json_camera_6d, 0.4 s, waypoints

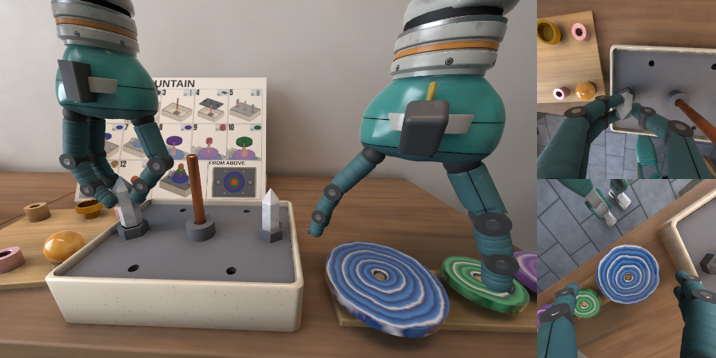R 123 62 204, 0 94 35, -84 -19 51, 126, tips 0 -75 146, 12 74 146, -12 74 146. L -170 15 247, -9 93 35, 100 10 0, 8, tips 0 13 143, 12 -12 146, -12 -13 146. Base. Head -9 21. Camera 210, 0 -94 -35
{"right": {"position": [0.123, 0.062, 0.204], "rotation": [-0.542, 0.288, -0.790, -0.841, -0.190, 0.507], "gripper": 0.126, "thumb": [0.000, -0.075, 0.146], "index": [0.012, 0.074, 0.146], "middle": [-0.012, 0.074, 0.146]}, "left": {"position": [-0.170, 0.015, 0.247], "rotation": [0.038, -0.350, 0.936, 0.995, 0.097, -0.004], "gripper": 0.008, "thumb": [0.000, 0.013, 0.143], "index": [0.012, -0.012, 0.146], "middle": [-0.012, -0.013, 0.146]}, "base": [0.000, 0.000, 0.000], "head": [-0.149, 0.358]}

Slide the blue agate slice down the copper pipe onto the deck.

{"right": {"position": [0.123, 0.062, 0.204], "rotation": [-0.542, 0.289, -0.789, -0.841, -0.190, 0.507], "gripper": 0.126, "thumb": [0.000, -0.075, 0.145], "index": [0.012, 0.074, 0.146], "middle": [-0.012, 0.073, 0.147]}, "left": {"position": [-0.170, 0.026, 0.250], "rotation": [0.037, -0.350, 0.936, 0.995, 0.096, -0.003], "gripper": 0.000, "thumb": [0.000, -0.018, 0.124], "index": [0.012, 0.014, 0.132], "middle": [-0.012, 0.014, 0.132]}, "base": [0.000, 0.000, 0.000], "head": [-0.149, 0.358]}
